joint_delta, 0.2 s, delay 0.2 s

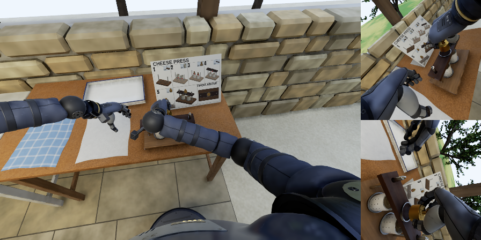R joints 39 9 -63 95 -13 -92 34, 558 -28 198, 24 -46 -86, 95 28 12, 39, tips 15 20 125, 21 73 125, 4 75 126, -13 68 122, -27 70 109. L joints 93 47 -123 99 76 -23 26, 552 170 205, -5 -8 -100, -80 60 0, 70, tips 15 -4 124, 21 -89 126, 4 -89 125, -13 -90 121, -26 -87 110. Torso joints 911. Base. Camera 124 -13 753, 58 -11 -81, -19 -98 0

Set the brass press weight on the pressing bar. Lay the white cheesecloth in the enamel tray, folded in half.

R493494497486493512509485t500528492i499484496m501489497r500500500l500500500 L501501499500502498495501t500500500i500500500m500500500r500500500l499497499 B500500500
